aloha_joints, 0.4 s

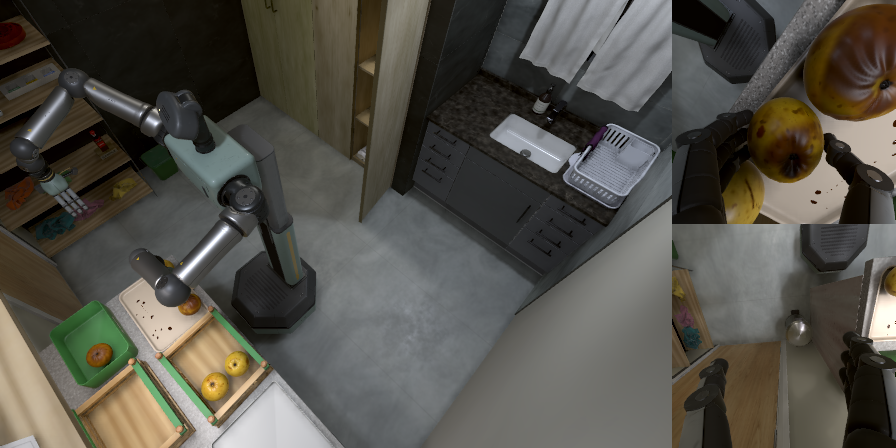R joints -37 126 28 98 -71 26 33, 505 -454 1212, 0 0 -100, 0 100 0, 126, tips 0 -75 145, 23 74 147, 0 74 147, -23 74 147. L joints 85 13 -114 101 -65 -9 33, 421 24 956, -2 -1 -100, 81 58 -2, 81, tips 0 51 145, 23 -42 146, 0 -47 147, -23 -43 146. Torso joints 917. Base. Camera 367 916 2427, -38 -37 -85, -70 71 0
[1.478, 0.225, -1.998, 1.770, -1.134, -0.160, 0.573, 0.64, 0.000, 0.051, 0.145, 0.023, -0.042, 0.146, 0.000, -0.047, 0.147, -0.023, -0.043, 0.146, -0.644, 2.201, 0.480, 1.715, -1.231, 0.446, 0.568, 1.00, 0.000, -0.075, 0.145, 0.023, 0.074, 0.147, 0.000, 0.074, 0.147, -0.023, 0.074, 0.147, 0.917, 0.000, 0.000, 0.000]

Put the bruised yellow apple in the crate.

[1.523, 0.243, -1.962, 1.823, -1.177, -0.128, 0.608, 0.52, 0.000, 0.038, 0.145, 0.023, -0.034, 0.146, 0.000, -0.040, 0.146, -0.023, -0.035, 0.146, -0.642, 2.199, 0.480, 1.717, -1.232, 0.445, 0.569, 1.00, 0.000, -0.075, 0.145, 0.023, 0.074, 0.147, 0.000, 0.074, 0.147, -0.023, 0.074, 0.147, 0.917, 0.000, 0.000, 0.000]
